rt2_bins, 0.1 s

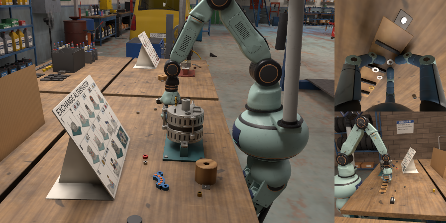R 397 12 5, 1 0 -100, 100 -1 1, 24, tips 0 -20 132, 17 10 133, -17 10 133. Base. Camera 358 1418 536, 4 -95 -32, -100 -5 3

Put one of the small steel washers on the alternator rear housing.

0 128 128 128 128 128 128 224 128 132 129 124 126 128 131 126 129 128 128 128
